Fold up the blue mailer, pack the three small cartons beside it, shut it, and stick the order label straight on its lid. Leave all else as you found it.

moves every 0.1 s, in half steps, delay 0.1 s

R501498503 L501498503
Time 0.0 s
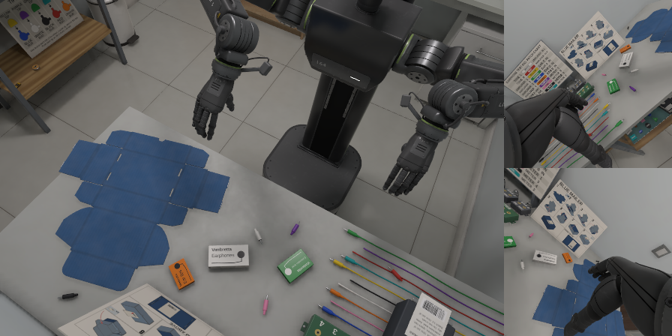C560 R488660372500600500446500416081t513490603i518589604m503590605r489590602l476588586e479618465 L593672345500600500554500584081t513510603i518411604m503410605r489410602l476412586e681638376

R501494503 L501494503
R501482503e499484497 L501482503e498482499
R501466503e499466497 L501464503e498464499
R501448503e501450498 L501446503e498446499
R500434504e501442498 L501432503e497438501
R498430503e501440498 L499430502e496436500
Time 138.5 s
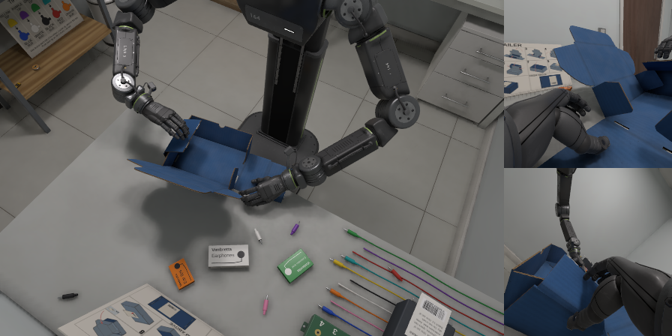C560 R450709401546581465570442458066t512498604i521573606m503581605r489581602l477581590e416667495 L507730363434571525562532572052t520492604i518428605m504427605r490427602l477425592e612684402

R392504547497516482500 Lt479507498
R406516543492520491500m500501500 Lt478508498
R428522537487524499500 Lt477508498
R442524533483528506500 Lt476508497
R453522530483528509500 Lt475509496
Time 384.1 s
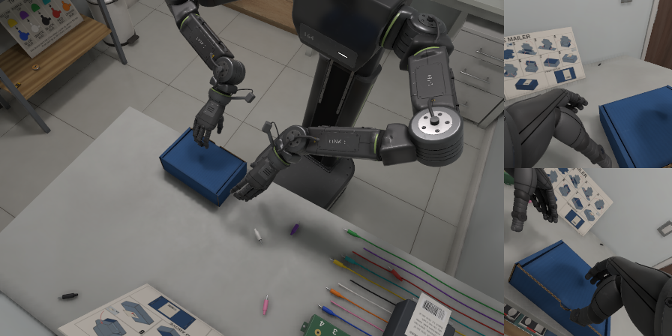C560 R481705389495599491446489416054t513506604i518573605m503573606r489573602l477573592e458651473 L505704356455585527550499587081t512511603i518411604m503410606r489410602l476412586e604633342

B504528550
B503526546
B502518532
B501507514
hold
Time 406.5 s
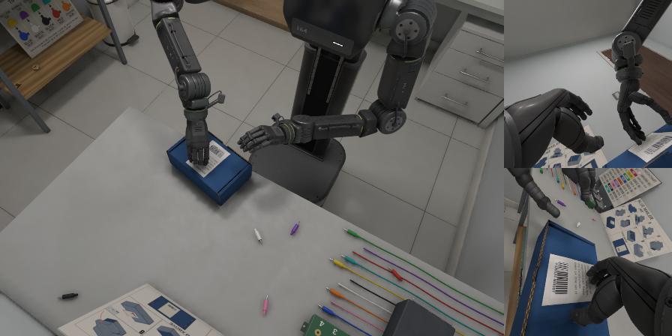C560 R471713385485599504520507402058t513506604i517581605m503573605r489573602l477573592e446644472 L506697377418533454525594524038t513486604i517436606m503436605r490435602l476433592e620711420

R499472502503504502500i499495501 L531490470
R503476499498516499500t500499500i501494500 L517494491
R501484494495530497500i501494500m500500501
R499492486494542494500
R498496483494546494500
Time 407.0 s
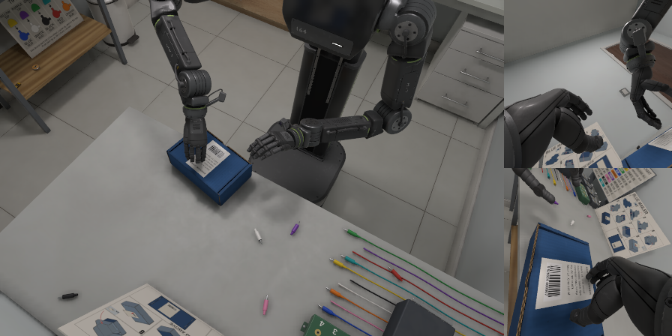C560 R470709384487599505508506400055t513506604i517573605m504573605r489573602l477573592e446643471 L510696373419532451523594524038t513486604i517436606m503436605r490435602l476433592e623711420

R499500481492548493500
R501498482492548493500
R500498484492550493500
R500498484492550493500
R498500483492550493500
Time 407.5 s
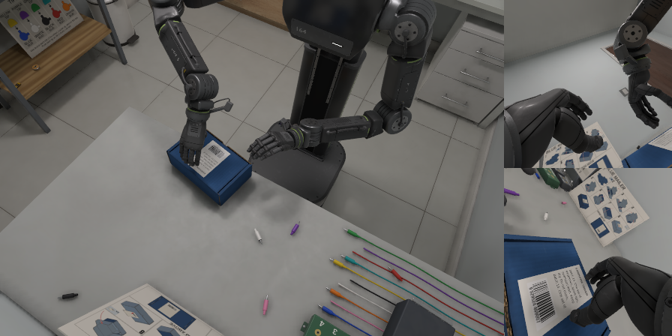C560 R470709380494600504474502403055t513506604i517573605m504573606r489573602l477573592e448646468 L510696373419532450523594524038t513486604i517436606m503436605r490435602l476433592e623711420

R498500483492550493500
R500500484491550495500e512510470
R499500486491546495500
R501510491493534496500
R501522494
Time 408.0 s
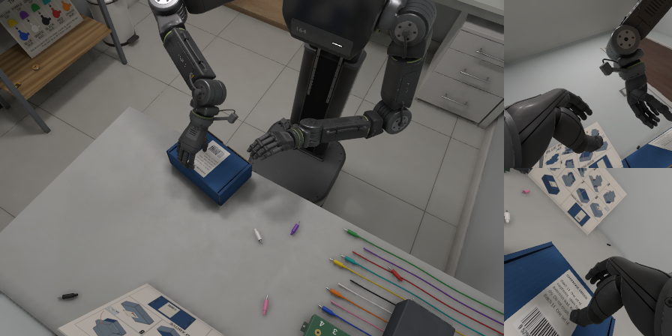C560 R470709376499600500445499416055t513506604i517573605m504573606r489573602l477573592e450649463 L510696373419532450523594524038t513486604i517436606m503436605r490435602l476433592e623711420

R501530498
R502532501
R502524501
R502512501
R502492501
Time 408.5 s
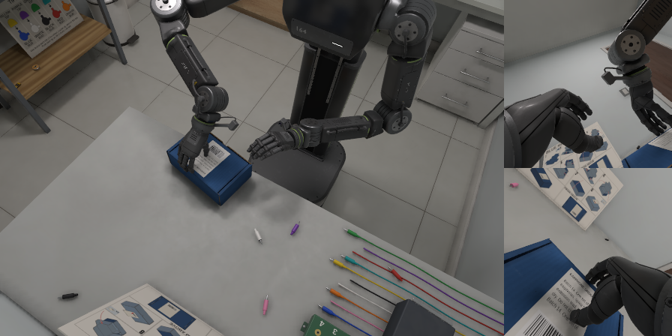C560 R470714376499600499442498419055t513505604i517573605m504573605r489573602l477573592e451652462 L510696373419532450523594524038t513486604i517436606m503436605r490435602l476433592e623711420

R502478501
R502470501i501500500
R504468505
R513478517
R521490528
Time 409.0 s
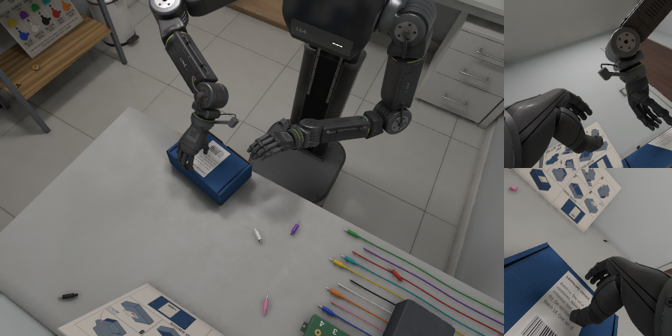C560 R470709377499600499442498418055t513505604i518573605m504573606r489573602l477573592e450650463 L510696373419532450523594524038t513486604i517436606m503436605r490435602l476433592e623711420

R517506526
R512520519
R507530508
R505534503e505508491
R503524502e504506493
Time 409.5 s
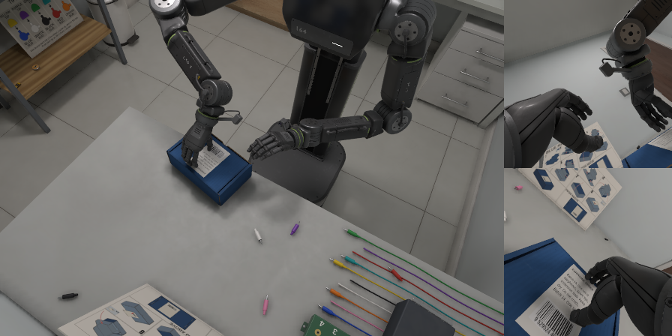C560 R472713380499600499442499418055t513505604i518573605m504573606r489573602l477573592e450652464 L510696373419532450523594524038t513486604i517436606m503436605r490435602l476433592e623711420

R502510501
R501496503i499500500
R502480501
R500472500
R502468504
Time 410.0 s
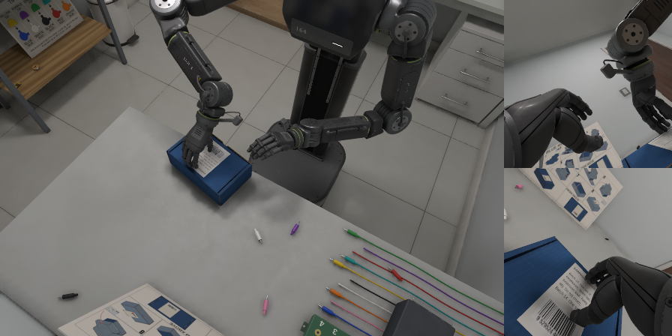C560 R472712380499600499442498418055t513505604i517573605m504573606r489573602l477573592e450651464 L510696373419532450523594524038t513486604i517436606m503436605r490435602l476433592e622711420

R512476516
R520488525
R518506524
R512522516
R507532508
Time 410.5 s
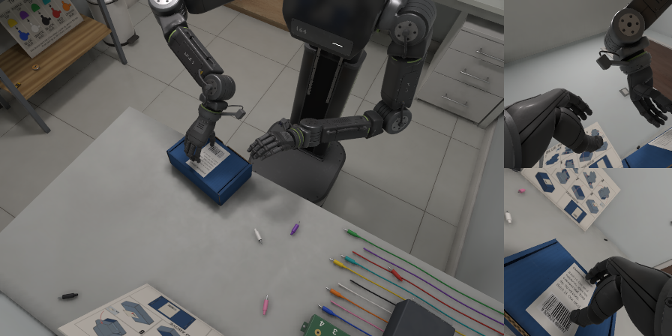C560 R475711383499600499442498418055t513505604i517573605m504573606r489573602l477573592e449651466 L510696373419532450523594524038t513486604i517436606m503436605r490435602l476433592e623711420

R502532504
R502524501
R502510501
R502492504
R496472507i501500500e495482504
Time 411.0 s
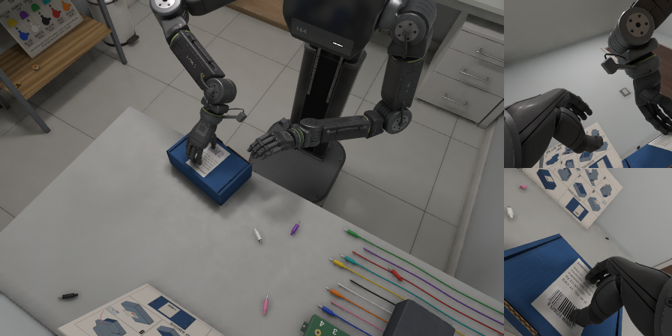C560 R475714383498600498442498418055t513505604i517573605m504573605r489573602l477573592e449653466 L510696373419532450523594524038t513486604i517436606m503436605r490435602l476433592e623711420

R466456527e482464536
R432448551
R406448571
R391450581
R388450583
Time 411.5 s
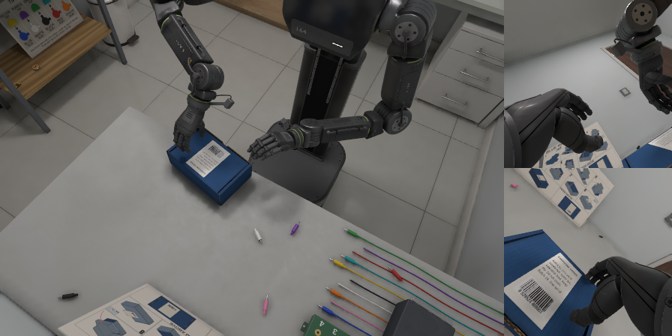C560 R462705392499600499442498418055t513505604i518573605m504573606r489573602l477573592e445646480 L510696373419532450523594524038t513486604i517436606m503436605r490435602l476433592e623711420

R392452579
R423464557
hold
R483490513
hold
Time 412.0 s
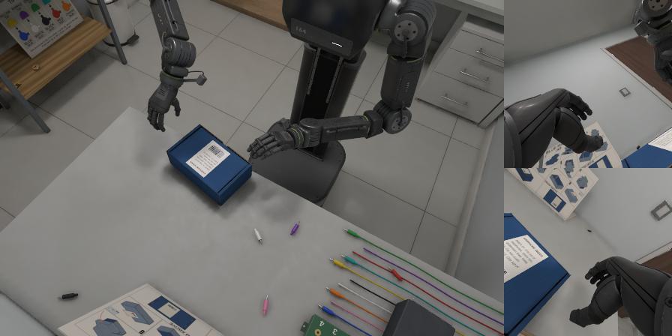C560 R447699403499600499442499418055t513505604i518573605m504573606r489573602l477573592e444642495 L510696373419532450523594524038t513486604i517436606m503436605r490435602l476433592e623711420

hold
R502498501
hold
hold
L504498500
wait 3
R538498490510508499500 L503500499
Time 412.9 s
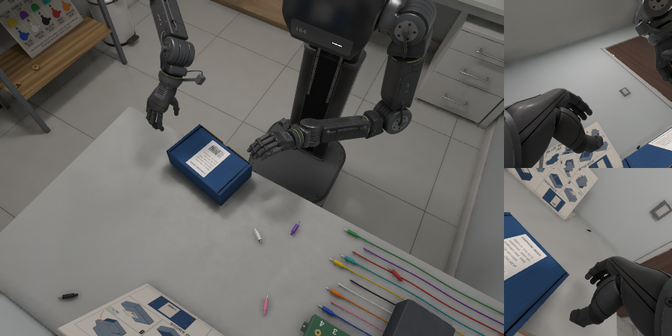C560 R447699403499600499442499418055t513505604i518573605m504573606r489573602l477573592e444642496 L510696373419532450523594524038t513486604i517436606m503436605r490435602l476433592e623711420

R574498480519514495500e500494424
R604494467522518494500e503484394
R616492463521518496500e510466379
R620492463514516499500e520450377 L504498500
R620496468506512501500e528444380
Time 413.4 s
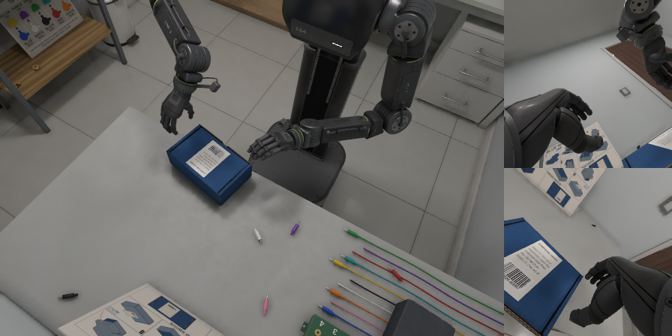C560 R462698398503599510435509425055t513505604i518573605m504573606r489573602l477573592e445638477 L510696372419532450523594524038t513486604i517436606m503436605r490435602l476433592e623711420

R618510475494508506500e533442390
R616528483484504507500e538450397
R609548496476498509500e545462401
R598562506473496510500e548476405
R568564509479496509500e543488421
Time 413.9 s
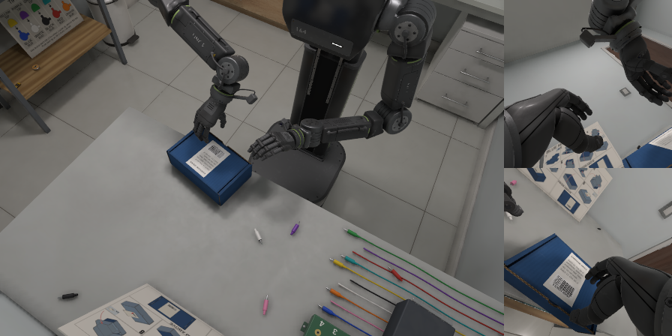C560 R485703393498600503432501427055t513505604i518573605m504573606r489573602l477573592e452629457 L510696372419532450523594524038t513486604i517436606m503436605r490435602l476433592e623711420

R539558509e532502445
R516548505
R505538503
R503530502
R502524501
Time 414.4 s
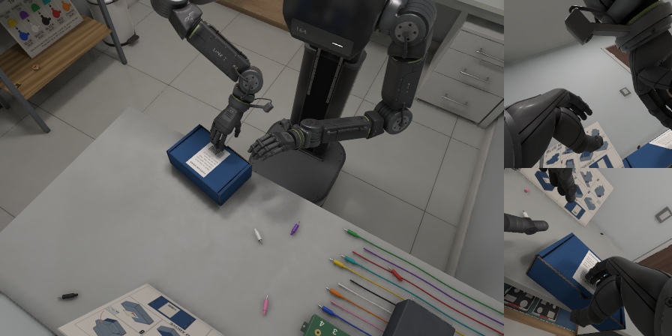C560 R491714394495600495433493426055t513505604i518573605m504573606r489573602l477573592e456631449 L510696372419532450523594524038t513486604i517436606m503436605r490435602l476433592e623711420

R502514501
R501508503
R501492503
R499478506i499500500
R499474530500496500500
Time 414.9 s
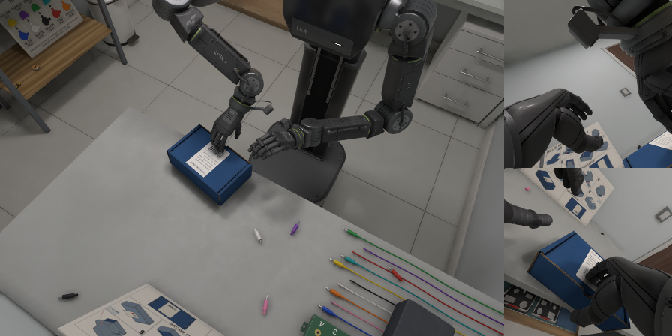C560 R492714394495600495433493426055t513505604i518573605m504573605r489573602l477573592e456631449 L510696372419532450523594524038t513486604i517436606m503436605r490435602l476433592e623711420

R498478559499492502500e477482540
R499488582496488502500e474490550
R497496590496488502500e469496558
R495508580497490501500e471518559
R495522564499492502500
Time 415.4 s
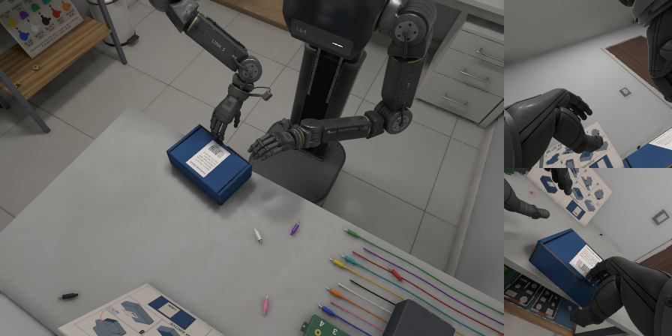C560 R491711406494600493438491422055t513505604i517573605m504573606r489573602l477573592e451630459 L510696373419532450523594524038t513486604i517436606m503436605r490435602l476433592e623711420

R495540541
R495552518
R487546495
R480532482
R474516473
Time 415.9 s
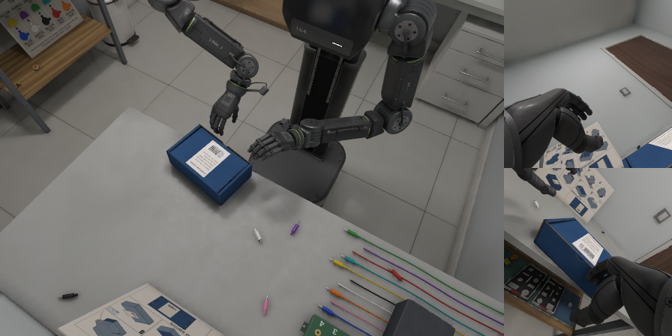C560 R489719412494600492440490421055t513505604i517573605m504573606r489573602l477573592e449637462 L510696372419532450523594524038t513486604i517436606m503436605r490435602l476433592e623710420

R471506470
R471500467
R472498468e495506513
R481498477
R492498491
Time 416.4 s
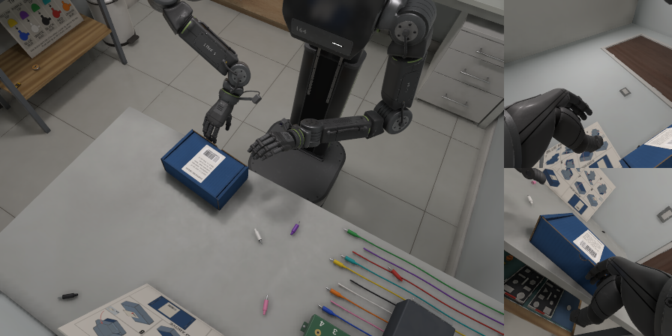C560 R483721405494600493440490421055t513505604i517573605m504572606r489573602l477573592e448637464 L510696372419532450523594524038t513486604i517436606m503436605r490435602l476433592e623711420

R507490511
R515480530
R512456544
R501432551e482462559
R487414555e482450580
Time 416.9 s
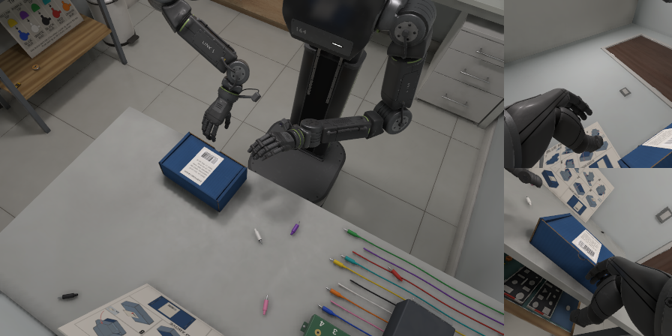C560 R484717409494600492440490421055t513505604i517573605m504573606r489573602l477573592e447635469 L510696372419532450523594524038t513486604i517436606m503436605r490435602l476433592e623711420

R481410554e481444593
R486432540
hold
hold
hold
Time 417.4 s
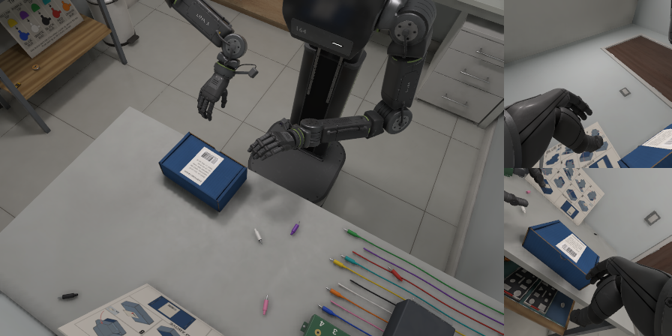C560 R481704417494599492440490421055t513505604i517573605m504573606r489573602l477573592e444628481 L510696373419532450523594524037t513486604i517436606m503436605r490435602l476433592e623711420

hold
hold
hold
hold
hold
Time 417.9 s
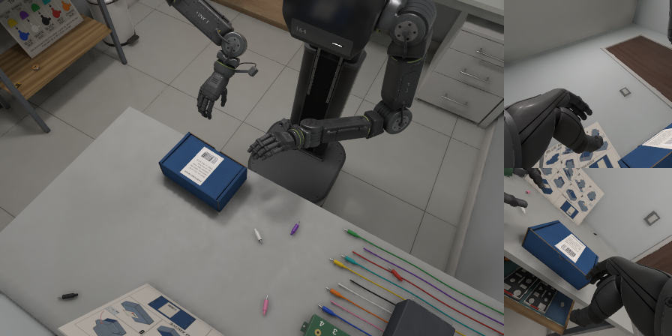C560 R481703417494600492440490421055t513505604i517573605m504573606r489573602l477573592e444628481 L510696373419532450523594524037t513486604i517436606m503436605r490435602l476433592e623711420

hold
hold
R502498501
hold
hold
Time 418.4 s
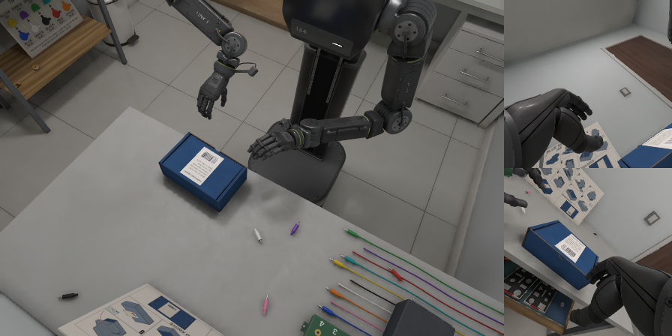C560 R481703417494600492440490421055t513505604i517573605m504573606r489573602l477573592e444628481 L510696373419532450523594524037t513486604i517436606m503436605r490435602l476433592e623711420

done
